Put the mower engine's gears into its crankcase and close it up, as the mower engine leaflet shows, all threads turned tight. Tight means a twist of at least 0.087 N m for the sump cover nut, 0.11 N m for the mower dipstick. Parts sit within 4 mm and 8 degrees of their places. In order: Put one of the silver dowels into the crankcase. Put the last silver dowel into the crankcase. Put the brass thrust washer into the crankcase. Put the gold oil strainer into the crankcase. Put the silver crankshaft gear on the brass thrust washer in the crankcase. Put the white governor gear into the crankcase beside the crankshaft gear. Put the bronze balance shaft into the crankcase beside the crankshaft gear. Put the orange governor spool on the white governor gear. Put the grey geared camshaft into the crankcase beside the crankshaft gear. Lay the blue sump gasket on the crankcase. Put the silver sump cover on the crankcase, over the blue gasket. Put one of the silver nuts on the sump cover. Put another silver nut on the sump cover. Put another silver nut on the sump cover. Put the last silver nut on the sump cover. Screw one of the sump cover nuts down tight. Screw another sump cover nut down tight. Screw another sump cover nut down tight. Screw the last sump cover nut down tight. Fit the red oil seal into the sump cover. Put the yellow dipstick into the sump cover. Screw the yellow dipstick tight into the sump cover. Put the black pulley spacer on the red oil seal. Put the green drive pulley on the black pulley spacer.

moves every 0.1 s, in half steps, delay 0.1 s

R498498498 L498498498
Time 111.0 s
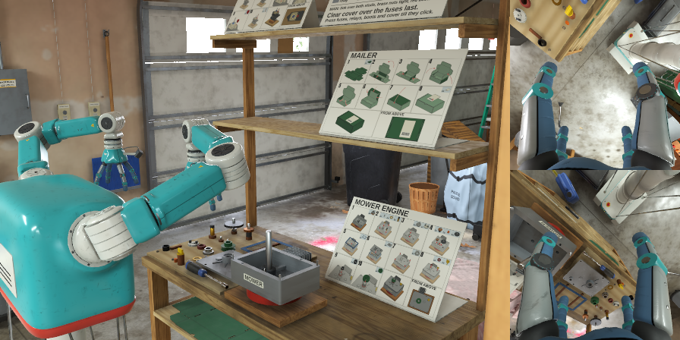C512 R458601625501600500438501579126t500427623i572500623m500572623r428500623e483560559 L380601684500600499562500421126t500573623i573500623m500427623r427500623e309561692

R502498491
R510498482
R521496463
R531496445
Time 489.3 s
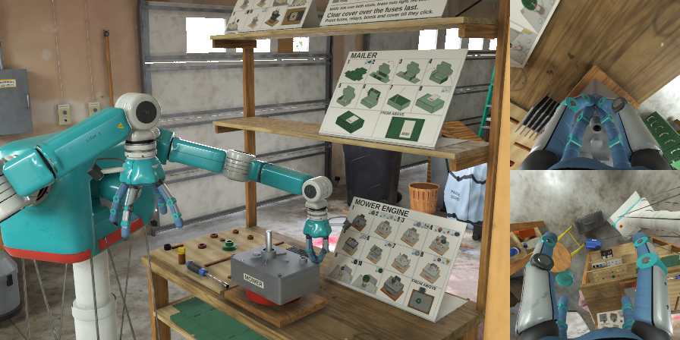C512 R445574494500600500532500595126t500427623i572500623m500572623r428500623e389550460 L545646619500600501560501420004t500508624i508500624m500491624r489500624e486581660

L498500500500508500500r512500495
L498502500500546500500t500494497i493500495r511500495
L500506500500588502500t500494497i491500495m500511494r512500494
L500508500502608502500t500493497i489500494m500512493r512500493
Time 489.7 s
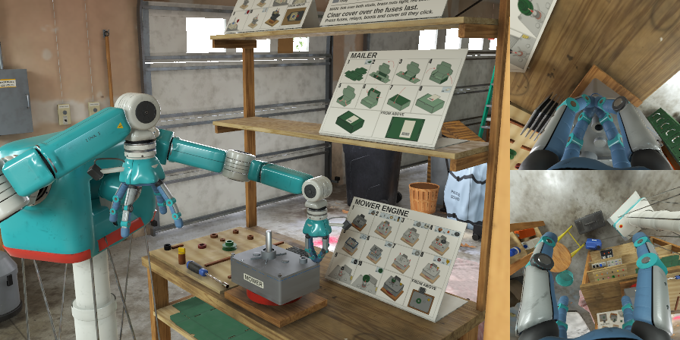C512 R445574494501600500532500595126t500427623i572500623m500572623r428500623e389550460 L544646619500600501548501412000t500507622i507500623m500494623r493500623e486581660

L500512500502614500500t500493496i488500493m500513492r514500492e500498498
L500512500500614500500t500492495i486500492m500515491r515500491e500498502
L500512500500614502500t500492495i485500491m500516490r516500490e498502498
L500512500500614502500t500491495i484500490m500517489r517500489e497504496
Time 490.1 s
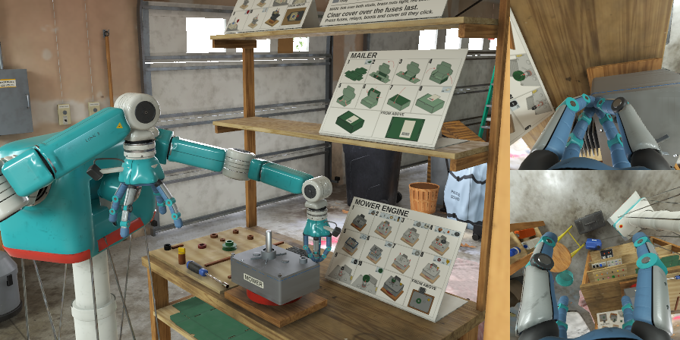C512 R445574494501600500532500595126t500427623i572500623m500572623r428500623e389550460 L544646619500600501468501405000t500505622i507500623m500494623r493500623e487580660

L500512500500614502500t500490494i483500489m500518488r519500488e497502496
L498512500500614500500i482500488m500519487r520500487
L498512500500612500500t500489493i480500487m500520486r521500486
L498512500502612502500t500488492i479500486m500522485r522500485
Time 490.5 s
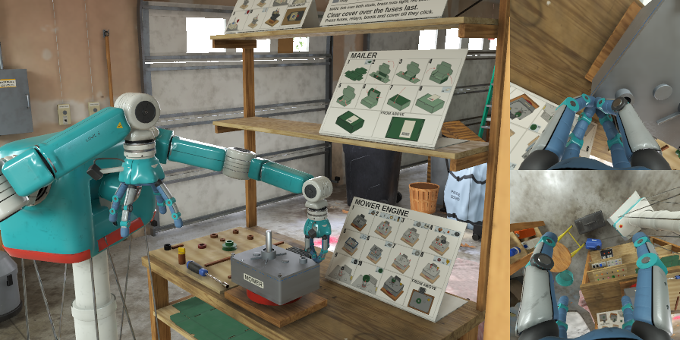C512 R445574494501600500532500595126t500427623i572500623m500572623r428500623e389550460 L545646619500600501408500461000t500505622i507500623m500494623r493500623e487579660

L498512502502614502500t500487492i478500485m500523484r523500484
L498514502502614502500t500486491i477500484m500524483r524500483
L498516502500614502500t500485490i476500482m500525481r525500481
L498518502500614502500t500485489i475500481m500526480r526500480e499502496
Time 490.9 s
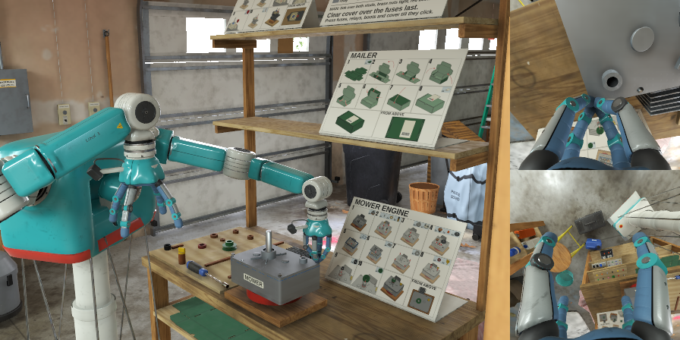C512 R445574494501600500532500595126t500427623i572500623m500572623r428500623e389550460 L545646619500600501410500543000t500505622i507500623m500495623r493500623e487579660

L498520502502612502500t500484489i474500480m500527479r527500479
L498524502502612502500t500483488i473500479m500528478r528500478
L498526502502614502500i472500478m500528477r529500477
L498526502502614502500t500482486i471500476m500529475r530500475
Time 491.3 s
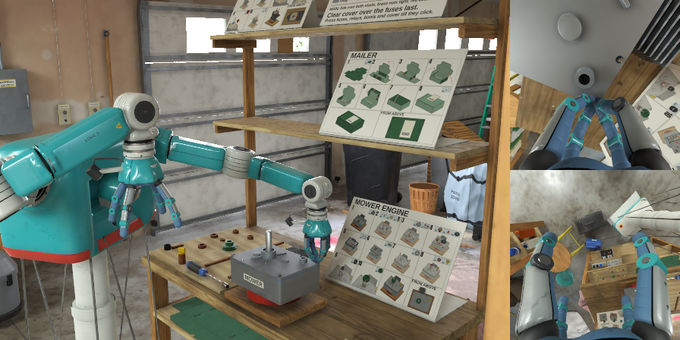C512 R445574494501600500532500595126t500427623i572500623m500572623r428500623e389550460 L544646619500600501472499596000t500505622i507500623m500495623r493500623e487578659

L500526502502612502500t500481486i470500475m500530474r531500474
L501526504502612502500t500480485i469500474m500531473r532500473
L501526504502614502500i469500473m500532472r532500472e497506496
L500526502502614502500t500479483i468500471m500533470r533500470e497504495
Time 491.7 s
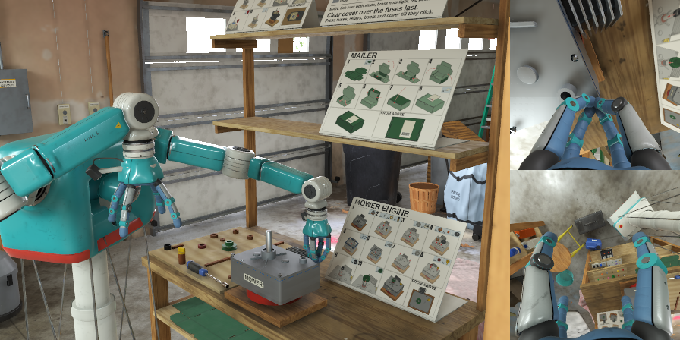C512 R444574494501600500532500595126t500427623i572500623m500572623r428500623e389550460 L544646619500600501553499585000t500505622i507500623m500495623r493500623e487579659

L500526502502614502500e497506495
L501526504500614502500
L501526504500614502500
L502526502502614500500
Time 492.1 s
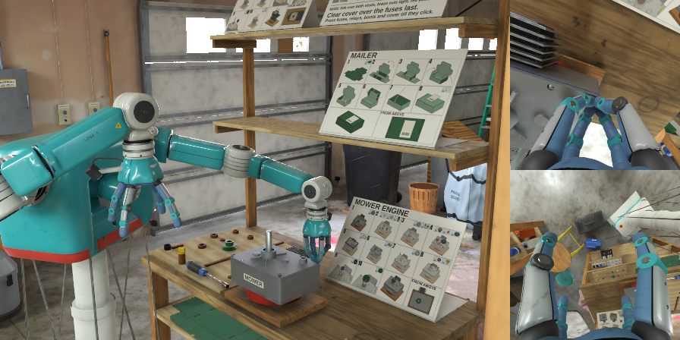C512 R444574494501600500532500595126t500427623i572500623m500572623r428500623e389550460 L544646619500600501599500516000t500506622i507500623m500494623r494500623e487577659

L502526502502606500500
L502526502500568500500t500481485m500532471r532500471
Lr533500471
hold
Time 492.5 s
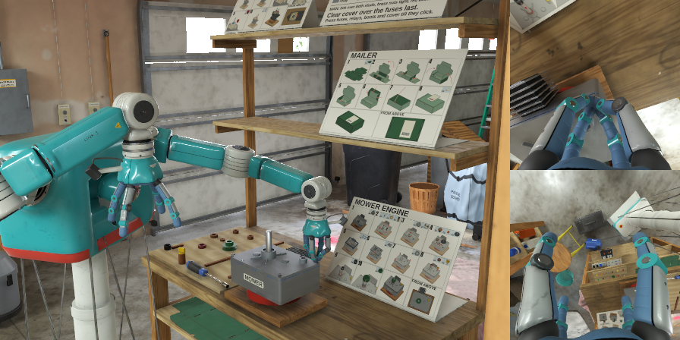C512 R444573494501600500532500595126t500427623i572500623m500572623r428500623e389550460 L544646619500600501586500449000t500504620i507500623m500495622r493500623e487578660

hold
L502516502t500483488i471500476m500529475r530500475
L502506502t500495495i484500488m500514488r516500488
L502500500t500509501i503500498m500495498r496500498
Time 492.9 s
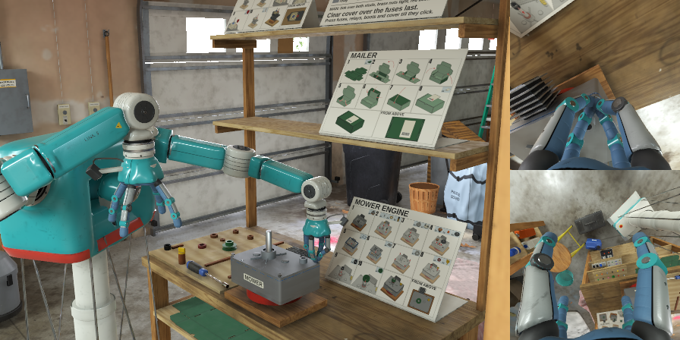C512 R445574494501600500532500595126t500427623i572500623m500572623r428500623e389550460 L544646619500600501585500448000t500504620i507500623m500495622r493500623e487578660

L502496500t500514503i510500501m500487501r489500501
L500492500i510500501r489500501
L498490500
hold
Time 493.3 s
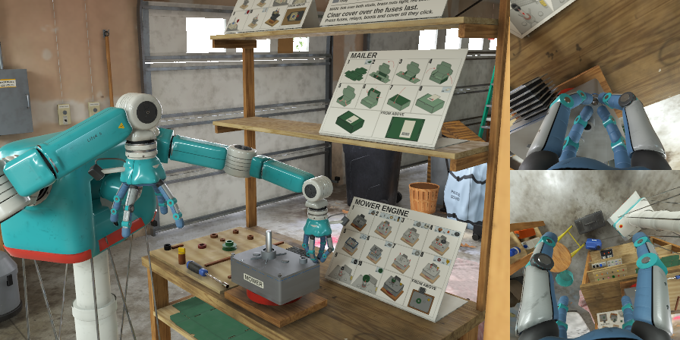C512 R446574494500600500532500595126t500427623i572500623m500572623r428500623e389550460 L545645619500600501585501447018t500517623i515500623m500485623r485500623e487577661

hold
hold
L491478496500480500500t500501500i502500500m500499500r499500500
L484460491500456500500
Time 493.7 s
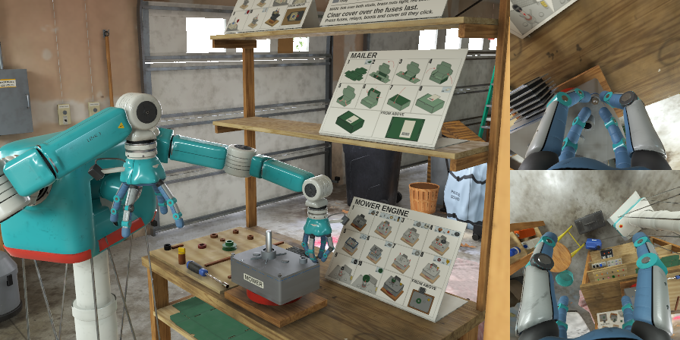C512 R446574494500600500532500595126t500427623i572500623m500572623r428500623e389550460 L545645619500600501586501449022t500518623i517500623m500482623r482500623e487577661

L478466484500426500500i501500500e502484512
L474484481500402500500e501492506
L473494479500390500500e500500502
L476500482498390500500e501502504
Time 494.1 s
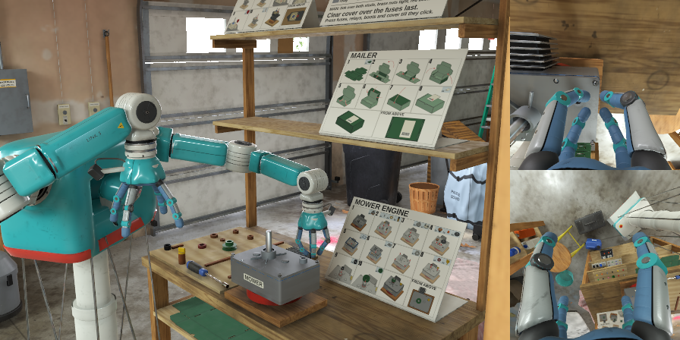C512 R445574494500600500532500595126t500427623i572500623m500572623r428500623e389550460 L540639615500600501600500507024t500519623i519500623m500482623r481500623e488574663

L476500484498390500500
L479498486500390500500
L478498484500388500500
L478500484500390500500
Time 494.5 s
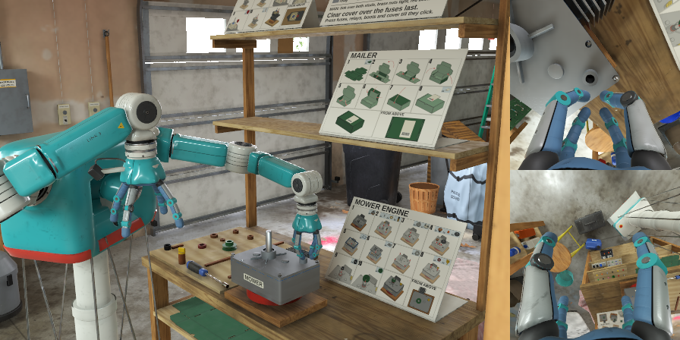C512 R445574494500600500532500595126t500427623i572500623m500572623r428500623e389550460 L536640611499600501562500579024t500519623i519500623m500482623r481500623e488575664

L481500486500390500500
L481500488500388500500e498500500
L481498488498388500500
L481496488500390500500
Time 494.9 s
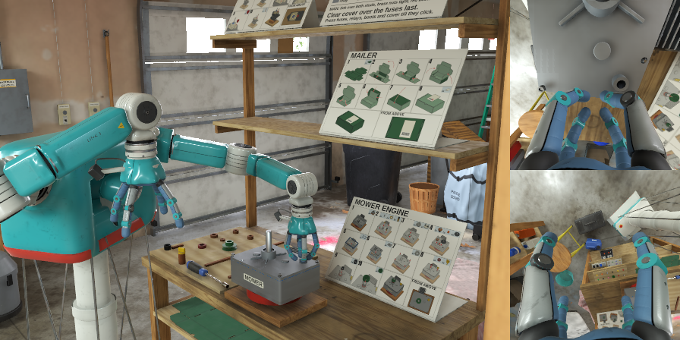C512 R446574494500600500532500595126t500427623i572500623m500572623r428500623e389550460 L532640608499600501483499599024t500519623i519500623m500482623r481500623e488576664

L479500486500390500500
L481498486500390498500
L481498486500388500500
L481498488500390500500e499506494
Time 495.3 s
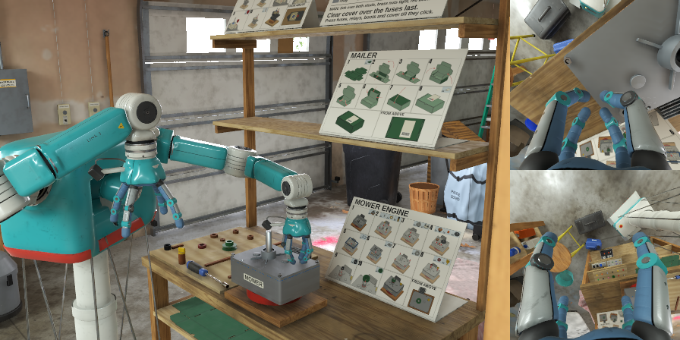C512 R446574494500600500532500595126t500427623i572500623m500572623r428500623e389550460 L528640605499600501415499553024t500519623i519500623m500482623r481500623e487578664

L479500488500390500500e499506496
L479498486498388500500e498510498
L479498486498390500500e497512496
L478498484500390500500
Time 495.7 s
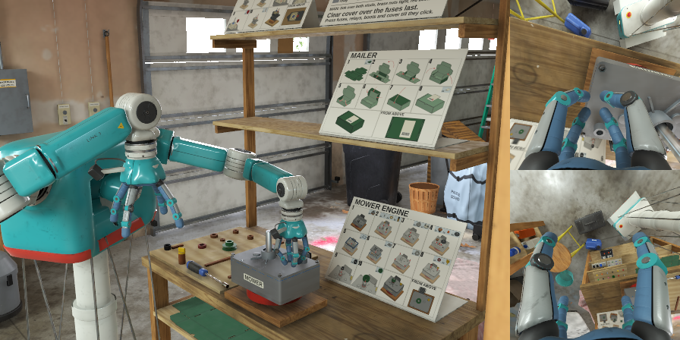C512 R445574494500600500532500595126t500427623i572500623m500572623r428500623e389550460 L524640602499600501404499473024t500519623i519500623m500482623r481500623e487580663

L476500482500390500500
L476500482500388500500
L474500481500388500500
L471504479500394500500e496516489
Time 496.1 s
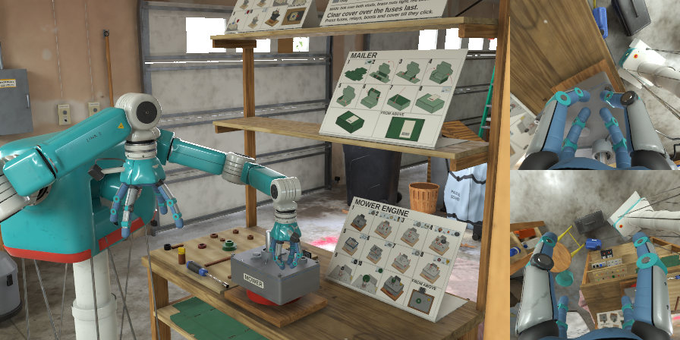C512 R445574494500600500532500595126t500427623i572500623m500572623r428500623e389550460 L519641597499600501455500411024t500519623i519500623m500482623r481500623e486584661

L476518484500420500500
L485528489500450500500
L493520495500476500500
L496506501500492500500
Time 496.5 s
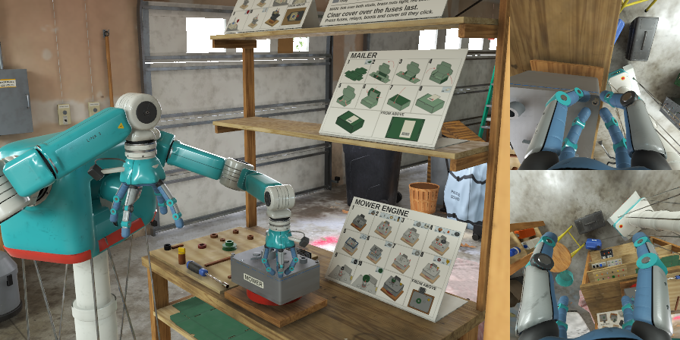C512 R445574494500600500532500595126t500427623i572500623m500572623r428500623e389550460 L515646594499600501506501400024t500519623i519500623m500482623r481500623e484588659

hold
L498496500
Lt500495500i496500500m500505500r504500500
L500494500t500494500r505500500
L502494498i496500500m500506500
